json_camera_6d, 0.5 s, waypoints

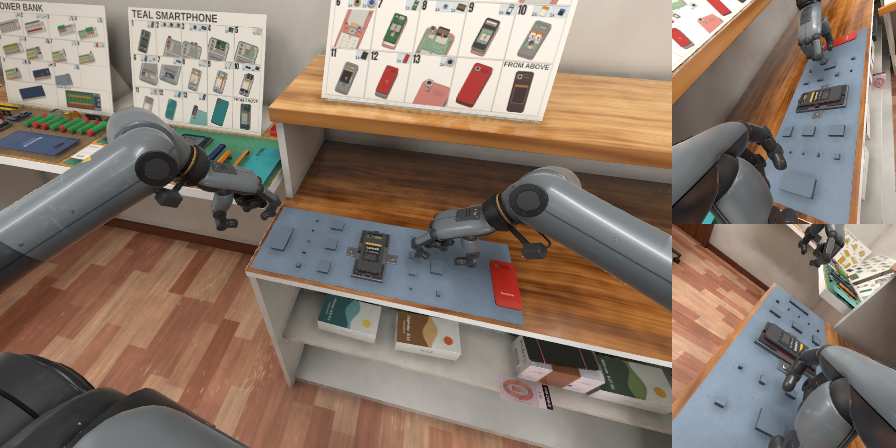R 211 71 594, 0 70 72, -93 -27 26, 29, tips 17 15 108, 27 78 109, 6 44 75, -13 40 67. L -165 -5 565, 0 71 71, -86 36 -37, 25, tips 17 -18 108, 27 -75 109, 6 -44 75, -13 -40 67. Base. Camera 506, 0 -70 -71
{"right": {"position": [0.211, 0.071, 0.594], "rotation": [-0.376, 0.663, -0.648, -0.927, -0.269, 0.263], "gripper": 0.029, "thumb": [0.017, 0.015, 0.108], "index": [0.027, 0.078, 0.109], "middle": [0.006, 0.044, 0.075], "ring": [-0.013, 0.040, 0.067]}, "left": {"position": [-0.165, -0.005, 0.565], "rotation": [0.517, 0.608, -0.602, -0.856, 0.364, -0.368], "gripper": 0.025, "thumb": [0.017, -0.018, 0.108], "index": [0.027, -0.075, 0.109], "middle": [0.006, -0.044, 0.075], "ring": [-0.013, -0.040, 0.067]}, "base": [0.000, 0.000, 0.000]}

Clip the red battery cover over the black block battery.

{"right": {"position": [0.330, 0.098, 0.580], "rotation": [-0.375, 0.659, -0.652, -0.927, -0.265, 0.265], "gripper": 0.029, "thumb": [0.017, 0.015, 0.108], "index": [0.027, 0.078, 0.109], "middle": [0.006, 0.044, 0.074], "ring": [-0.013, 0.040, 0.067]}, "left": {"position": [-0.165, -0.005, 0.566], "rotation": [0.518, 0.609, -0.601, -0.856, 0.364, -0.368], "gripper": 0.025, "thumb": [0.017, -0.018, 0.108], "index": [0.026, -0.075, 0.109], "middle": [0.006, -0.044, 0.074], "ring": [-0.013, -0.040, 0.066]}, "base": [0.000, 0.000, 0.000]}
